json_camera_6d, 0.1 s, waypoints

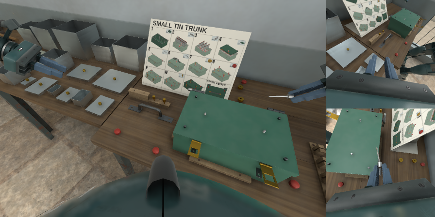R 398 -37 440, -58 32 75, 12 -88 47, 12. L -352 -128 501, 82 32 48, 9 74 -66, 24. Base. Head 0 48. Camera 1285, 0 -67 -74
{"right": {"position": [0.398, -0.037, 0.440], "rotation": [-0.805, -0.360, -0.472, 0.116, -0.875, 0.470], "gripper": 0.012}, "left": {"position": [-0.352, -0.128, 0.501], "rotation": [0.567, -0.588, -0.576, 0.094, 0.741, -0.665], "gripper": 0.024}, "base": [0.000, 0.000, 0.000], "head": [0.000, 0.840]}

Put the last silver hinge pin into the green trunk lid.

{"right": {"position": [0.450, -0.019, 0.432], "rotation": [-0.728, -0.555, -0.402, 0.277, -0.775, 0.569], "gripper": 0.000}, "left": {"position": [-0.352, -0.128, 0.501], "rotation": [0.567, -0.590, -0.575, 0.097, 0.741, -0.665], "gripper": 0.024}, "base": [0.000, 0.000, 0.000], "head": [0.001, 0.839]}
